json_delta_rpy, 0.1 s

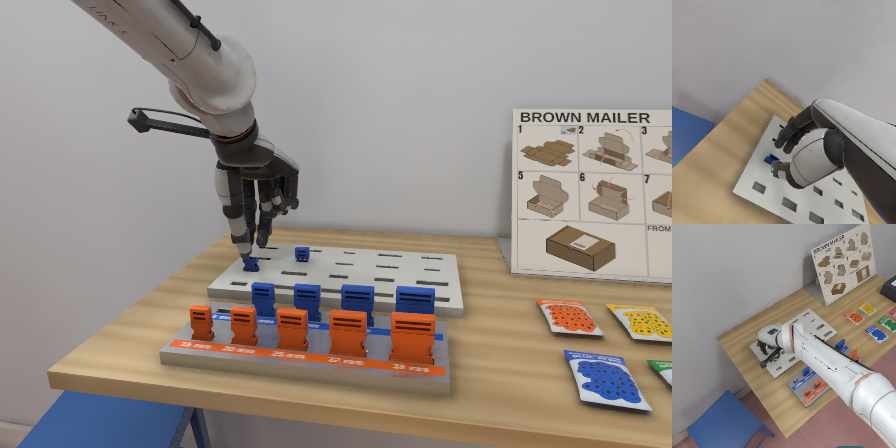R 709 -128 69, 2 0 -100, 99 -12 2, 24, tips 21 44 177, 33 88 178, 9 89 178, -14 57 93, -31 56 84. Base. Camera 3 -318 318, 95 7 -30, 7 -100 -1

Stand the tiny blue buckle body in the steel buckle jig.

{"arm": {"position": {"x": 0.1, "y": 0.4, "z": -1.1}}}
